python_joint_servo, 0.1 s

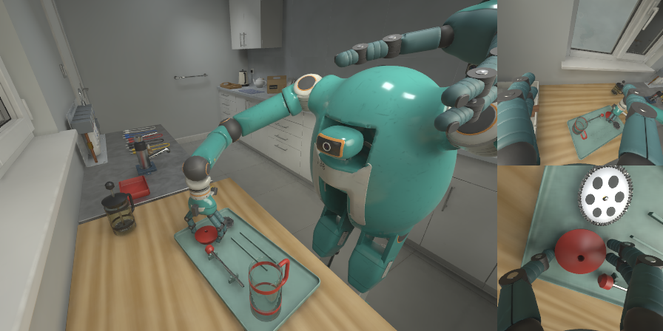R joints 62 43 -54 87 -114 90 101, 495 -176 24, 0 0 -100, -64 77 0, 78, tips 0 -48 146, 12 47 147, -12 47 147. L joints 37 90 28 140 -98 71 -30, 398 246 517, 89 -33 -32, -27 -94 21, 126, tips 0 75 145, 12 -74 147, -12 -74 147. Torso joints 476. Base. Camera 645 387 546, -44 -78 -45, -86 50 -4
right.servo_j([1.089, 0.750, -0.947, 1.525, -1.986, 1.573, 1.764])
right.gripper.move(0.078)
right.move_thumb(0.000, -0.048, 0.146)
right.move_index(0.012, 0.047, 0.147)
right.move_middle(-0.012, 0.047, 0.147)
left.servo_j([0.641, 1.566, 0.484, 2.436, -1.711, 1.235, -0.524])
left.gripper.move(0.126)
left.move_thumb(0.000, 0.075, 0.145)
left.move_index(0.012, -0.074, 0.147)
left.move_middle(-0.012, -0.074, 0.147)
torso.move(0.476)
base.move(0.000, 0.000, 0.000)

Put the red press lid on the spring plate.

right.gripper.move(0.070)
right.move_thumb(0.000, -0.045, 0.146)
right.move_index(0.012, 0.041, 0.147)
right.move_middle(-0.012, 0.041, 0.147)
